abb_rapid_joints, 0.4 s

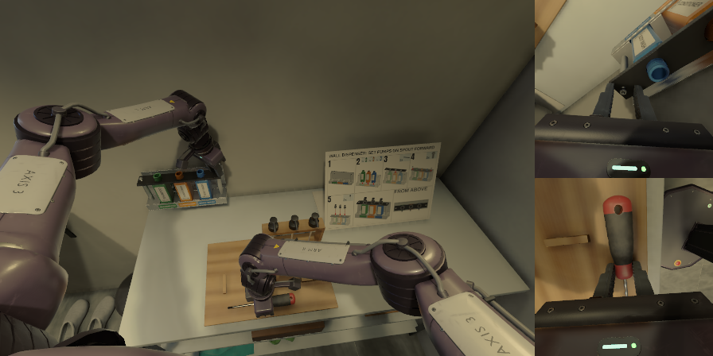R joints 63 -14 -119 62 -61 -16 57, 345 92 26, 3 -6 -100, -92 -38 -1, 26. L joints 87 38 -113 51 -57 14 87, 651 358 210, 19 -8 -98, 37 93 0, 28. Torso joints 920. Base. Head 16 47. Camera 134 25 810, 65 19 -73, 28 -96 0
T_ROB_R: MoveAbsJ [62.6,-13.6,-119.4,62.3,-61.4,-16.4,57.4], vmax, fine, tool0;
T_ROB_R: g_MoveTo 25.7;
T_ROB_L: MoveAbsJ [87.4,37.9,-112.6,51.3,-57.0,14.1,87.3], vmax, fine, tool0;
T_ROB_L: g_MoveTo 28.4;
Set_torso [919.9];
Set_base [0.0,0.0,0.0];
Set_head [16.0,47.0];

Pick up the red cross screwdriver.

T_ROB_R: MoveAbsJ [70.8,-11.3,-117.3,74.6,-67.2,-18.3,55.5], vmax, fine, tool0;
T_ROB_R: g_MoveTo 0.0;
T_ROB_L: MoveAbsJ [87.4,38.0,-112.5,51.4,-56.9,14.0,87.3], vmax, fine, tool0;
Set_base [-0.1,0.0,0.0];
